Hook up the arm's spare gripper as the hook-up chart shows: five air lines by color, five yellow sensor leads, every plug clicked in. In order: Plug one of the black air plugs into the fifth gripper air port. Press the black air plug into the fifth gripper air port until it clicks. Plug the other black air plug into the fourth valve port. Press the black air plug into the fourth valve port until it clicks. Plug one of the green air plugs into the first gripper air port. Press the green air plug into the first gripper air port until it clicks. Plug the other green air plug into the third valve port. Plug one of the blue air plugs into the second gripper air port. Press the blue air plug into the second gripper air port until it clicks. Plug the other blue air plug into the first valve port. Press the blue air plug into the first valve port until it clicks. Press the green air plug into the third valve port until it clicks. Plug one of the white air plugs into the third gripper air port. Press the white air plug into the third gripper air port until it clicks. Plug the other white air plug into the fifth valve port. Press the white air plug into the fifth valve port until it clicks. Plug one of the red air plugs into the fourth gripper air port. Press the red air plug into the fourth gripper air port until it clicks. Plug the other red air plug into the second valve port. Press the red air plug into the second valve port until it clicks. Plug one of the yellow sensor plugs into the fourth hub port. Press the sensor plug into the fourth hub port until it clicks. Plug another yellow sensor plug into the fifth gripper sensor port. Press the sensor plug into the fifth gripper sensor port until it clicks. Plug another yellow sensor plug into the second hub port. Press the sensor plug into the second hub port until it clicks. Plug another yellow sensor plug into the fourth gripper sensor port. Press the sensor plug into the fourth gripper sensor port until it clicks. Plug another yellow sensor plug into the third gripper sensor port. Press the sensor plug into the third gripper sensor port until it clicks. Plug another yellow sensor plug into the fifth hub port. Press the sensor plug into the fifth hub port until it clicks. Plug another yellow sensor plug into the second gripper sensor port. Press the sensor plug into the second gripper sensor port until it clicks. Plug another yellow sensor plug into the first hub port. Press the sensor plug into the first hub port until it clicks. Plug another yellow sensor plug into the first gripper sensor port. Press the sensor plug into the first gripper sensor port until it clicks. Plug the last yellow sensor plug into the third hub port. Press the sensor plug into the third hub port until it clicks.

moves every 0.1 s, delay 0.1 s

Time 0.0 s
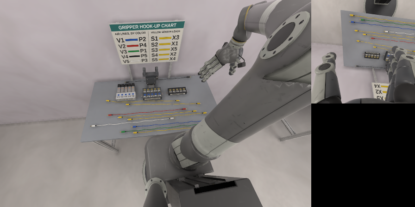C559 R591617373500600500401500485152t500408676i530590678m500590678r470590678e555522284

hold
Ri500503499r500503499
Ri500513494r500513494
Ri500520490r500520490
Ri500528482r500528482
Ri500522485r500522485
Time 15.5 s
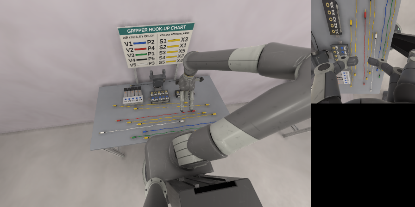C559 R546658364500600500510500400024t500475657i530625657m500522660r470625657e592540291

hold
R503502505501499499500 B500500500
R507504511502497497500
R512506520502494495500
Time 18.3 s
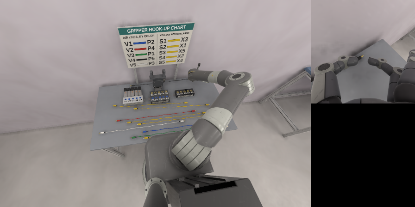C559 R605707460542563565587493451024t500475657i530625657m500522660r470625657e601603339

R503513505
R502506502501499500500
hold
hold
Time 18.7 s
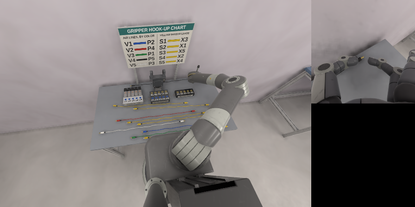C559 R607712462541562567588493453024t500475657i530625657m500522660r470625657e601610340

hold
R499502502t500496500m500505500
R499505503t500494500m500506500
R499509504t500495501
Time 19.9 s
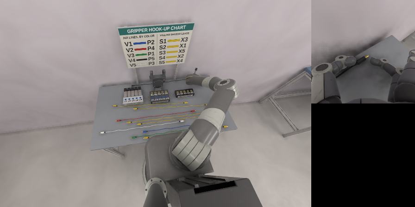C559 R606723467542561567587493452036t500469658i530625657m500528660r470626656e596620345

R500507499r500498502
Rr500497503
hold
R501505499
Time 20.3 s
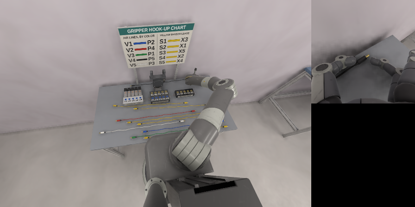C559 R606724467543561566587490452036t500469658i530625657m500528660r470627655e595621346

Rr500496504
hold
Rt500504500m500496500r500497503
Rt500505500m500495500r500498502
hold
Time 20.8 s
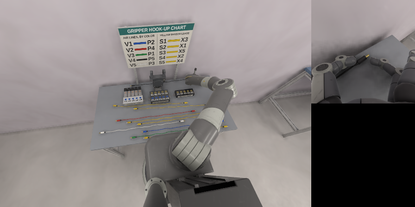C559 R606724467543561566587490452033t500470658i530625657m500527660r470626656e595621346

Rt500504500m500495500r500499501
Rm500495500
Rt500503500m500495500
Rt500503500m500495500
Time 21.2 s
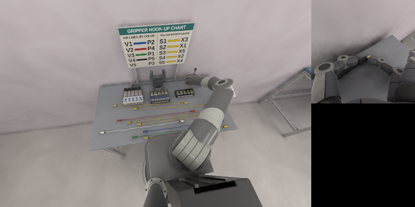C559 R606724467543561566587490452023t500474658i530625657m500521660r470627655e595621346

Rt500504500m500495500
Rt500504500m500495500
Rt500502498i500499501m500496498r500498502
Ri500496503r500496504
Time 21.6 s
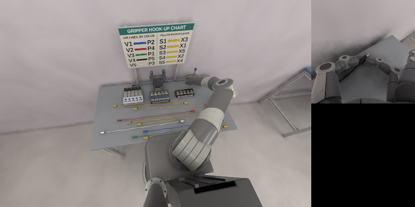C559 R606724467543561566587490452015t500478658i530625657m500516660r470627655e595621346

Rt500503498i500495504m500496498r500495504
Ri500495504m500496499r500495505
Ri500497503
Ri500497502r500493506
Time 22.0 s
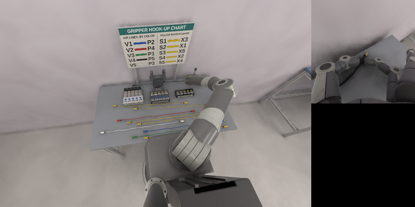C559 R606724467543561566587490452010t500479657i530620661m500513658r470626656e595621346

Rt500503500m500497499r500494505
R500505499502500503500
R500503499r500493506
R501501498m500497500r500493506e509505493
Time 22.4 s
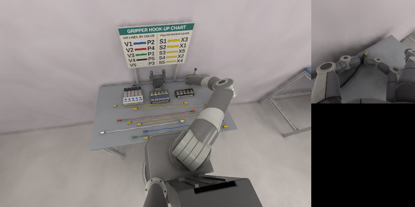C559 R606724467544561566587490452008t500481657i530617663m500512658r470625657e595621346

R504499495502501503500t500503499i500500501m500496499r500493506e510501492
R507497491502502503500t500503499i500499501m500495499r500493506e511497491
R509497487502504503500t500504499i500498502m500494498r500494505
R511497485502507502500t500505498i500497502m500493497r500495504
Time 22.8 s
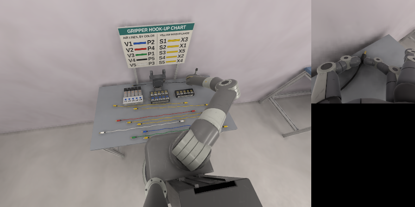C559 R608722463544561566586491450006t500481657i530617664m500511659r470619662e597620343

R511499484501511501500t500506497i500498502m500492496
R510500485501515501500t500507497i500497502
R510500486501517501500i500497502m500491495r500498501
R509501487501518501500t500508496i500499500m500490495r500498501
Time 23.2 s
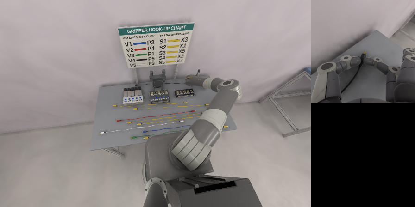C559 R613722457555561557576492436006t500482658i530614666m500511659r470615665e599619342

R509501488500519501500t500508496i500498501m500489494r500497502
R509502487500519501500
R508502487501519501500t500509495i500497502m500487493r500496502e490512507
R508502487501519501500
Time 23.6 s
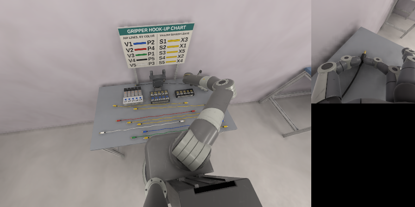C559 R617721452567561543559492420006t500482658i530612667m500511660r470613666e594621346

R508503487501519501500t500510494i500497502m500485492r500497502
R508504487501518500500
R508505487501517500500t500512494i500497502m500484491r500498502
R508507488501516501500
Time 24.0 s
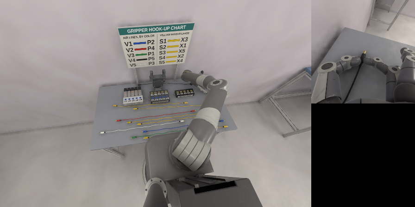C559 R622721445577561521533492406005t500482658i530609669m500511660r470609668e589625349

R506509489502513501500t500512493i500497502m500483489r500497502
R504511491503509501500t500513492m500482488r500497502
R503512493503507502500
R502513494504505502500i500497501m500480488r500499501
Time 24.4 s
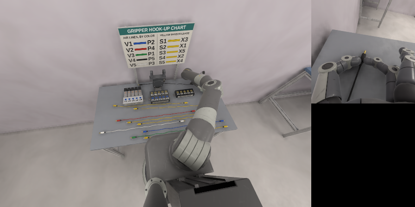C559 R625721442579560509519490402005t500482659i530606670m500511660r470605671e584629352

R500512496
Rt500514491i500497501m500479486r500498501
hold
Rt500515490i500498502m500478485r500498500
Rt500512493i500499501m500483489r500498501
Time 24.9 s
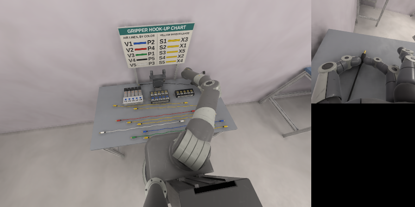C559 R625722441579561505516487402005t500482659i530603672m500511661r470603672e582631353

Rt500504498m500494497r500499501
Rt500499500i500501499m500501500
Rt500498500i500501499m500502500r500500501
Rt500496500m500504500
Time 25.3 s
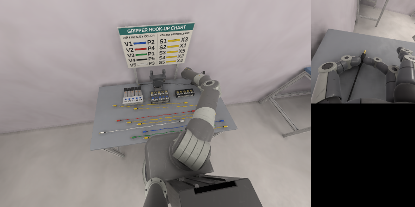C559 R625722441579561505516487402005t500482659i530602673m500511661r470603672e582631353

Rt500495500m500505500
Rt500492500i500511494m500511500r500511493
Rt500495499i500516490m500509500r500513491
Rt500497499i500517488r500515490
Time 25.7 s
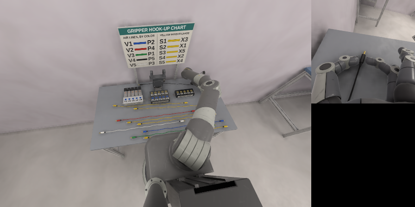C559 R625722441579561505516487402019t500476659i530608669m500518661r470607670e582631353

Rt500500499i500512491r500518485
Ri500508494r500516486
Rr500513486
Ri500501499r500510490
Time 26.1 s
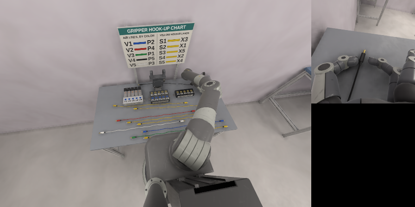C559 R625724440579561506515490402024t500475658i530624658m500523661r470628654e583631352

R500501500r500503497
R500500500i500502498r500505495
R500498500r500502498
R500496500
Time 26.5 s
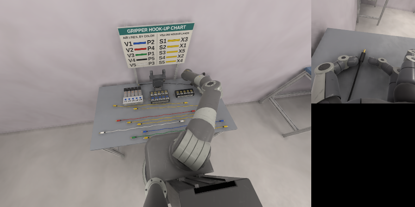C559 R625724440579562507515492401024t500475658i530622659m500523661r470634647e584631351

R500491500r500493507
R500485500500501501500r500491509
R500478500498501503500r500492508e509487495
R499473500496501505500r500496504
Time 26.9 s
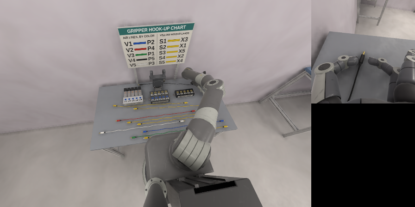C559 R625719440578562507514493401024t500475658i530623659m500523661r470628654e585628351

R499475500496501507500r500498502
R498483500496501507500
R498495499496501506500
R499503500497500504500
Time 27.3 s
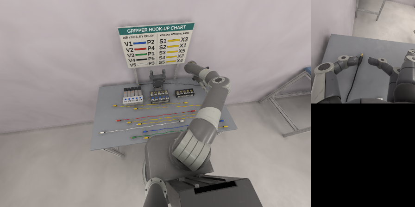C559 R624710440572570502514488402024t500475658i530623659m500523661r470625656e589621350

R499508500498500502500
R499510500
R499507500
hold
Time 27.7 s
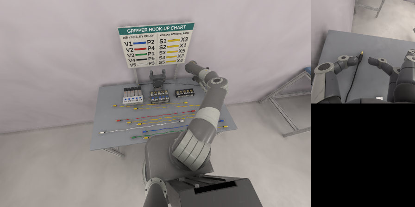C559 R623713440569572500514486402024t500475658i530623659m500523661r470625656e588623350

hold
hold
hold
R501503500500502501500
R501507501500503501500
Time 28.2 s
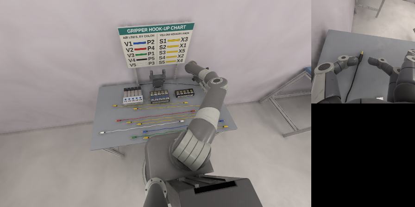C559 R623713440569572500514486402024t500475658i530623659m500523661r470625656e587623350

R501511502500504500500
R502514502500506500500
R502516501500506500500
R501516500500504500500
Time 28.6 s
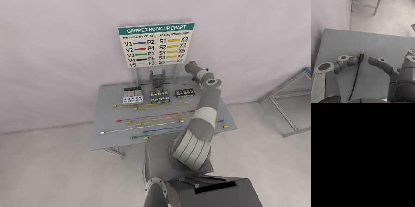C559 R624718440569573495508486401024t500475658i530623659m500523661r470625656e582629353

R501512500500502500500
R500509501
R499506501
R500504500
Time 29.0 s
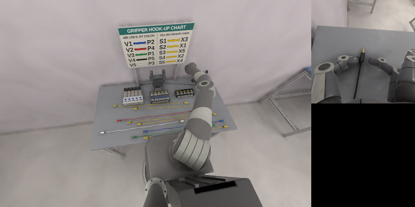C559 R625724441568573492503486401024t500475658i530623659m500523661r470625656e575635355

hold
hold
Rt500503501i500502498m500495500
Rt500504501m500494500
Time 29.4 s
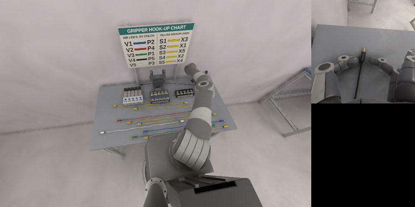C559 R625724441568573492504486401024t500476657i530623659m500523661r470625656e575635355

hold
Rt500504500m500494499
Rm500494499
Rt500503500m500494499
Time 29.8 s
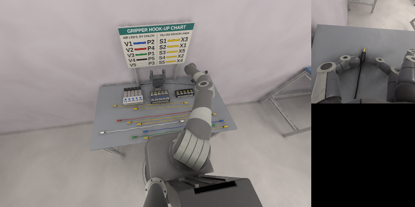C559 R625724441568573493504486401012t500480658i530622660m500516660r470625656e575635355

Rt500503500m500495500
Rt500504500m500499500
Rt500504497i500501499m500491495r500497503
Rt500510494i500498502m500481488r500493506
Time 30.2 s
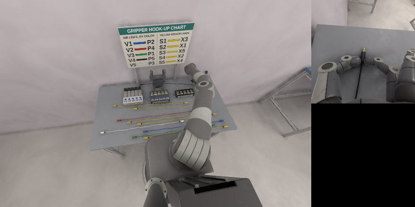C559 R625724441568573492504486401007t500482658i530622660m500513661r470625656e575635355

Rt500515490i500494505m500474481r500493506
Ri500492506r500492506
Rt500515491i500491507m500475483r500492506
Rt500517490i500493505m500473481r500492506
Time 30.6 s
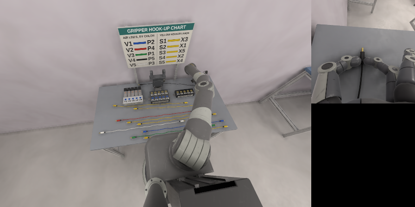C559 R625724441568573492504486401005t500483657i530615665m500511660r470618662e575636355

Ri500493505r500492506
R500499500i500496503r500492506
R500495500i500497502
R501488501i500499500r500492505
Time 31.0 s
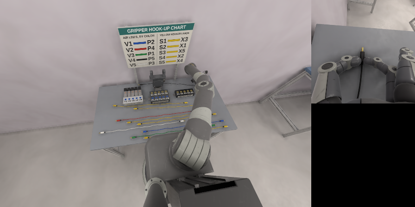C559 R625724440568573492504485401005t500483658i530608670m500511660r470614666e575635355

R501480501502500499500t500517489r500492505
R501470500504500499500t500514491i500501499m500478485r500492505
R502461499505500498500t500511493i500502499m500483489r500492505e525471491
R503453499506501498500t500510494m500484490r500492505e524468489
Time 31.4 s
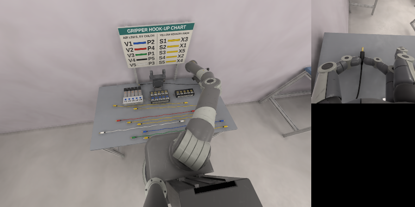C559 R625713441569572495504490401005t500482658i530602674m500511660r470604672e581628353

R502449500507501498500t500511493i500505497m500482489r500495503
R504447501507500497500t500513492m500479487r500498501
R507447501506500497500t500515490i500503498m500477484r500501499
R509448501506501497500t500517489m500475482e511471489
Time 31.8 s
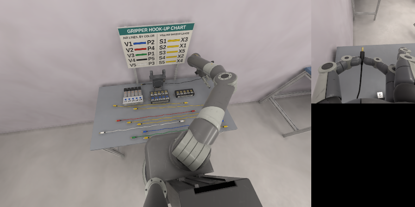C559 R626691441572569503504501400005t500482658i530606671m500511660r470598676e591612348

R512449501506501497500m500474481r500500499
R514449501505501496500r500498501
R514448502505500496500t500516490m500476483r500497501
R514450502505500496500t500513492i500500499m500480487r500494502e505476488
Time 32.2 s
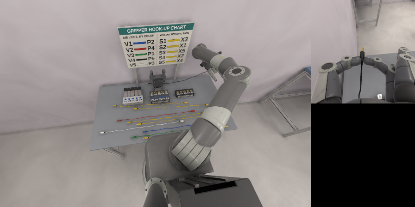C559 R632667442576565508503509400005t500482658i530606672m500511660r470598675e595597343

R515449501506501496500t500509494i500499500m500485491r500494502e505479488
R515449501506500496500i500501499m500486491e504478489
R514449502505500496500t500508495m500487493r500499500e502479489
R514449502505500496500i500507496r500501500
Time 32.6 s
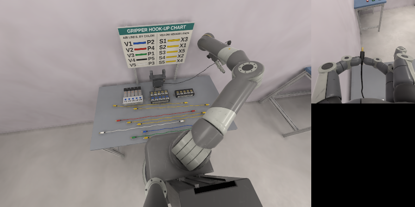C559 R638644443579559514504518402005t500482658i530600675m500511660r470592677e598587337

R514450502506500496500
R514449502506500496500
R515449501506500496500e499484491
R515450501506500496500e500487492
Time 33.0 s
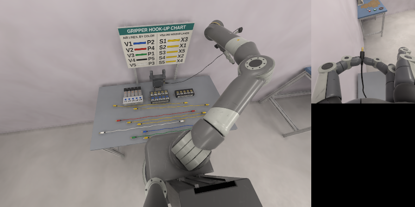C559 R645621444583553519505526404005t500482658i530606671m500511660r470594677e597577333

R514452499505500496500t500509494i500501499m500486491r500501499e499486492
R513456493t500508495m500487492e500483488
R511464483501500499500e504482482
R510474471499500501500e509480473
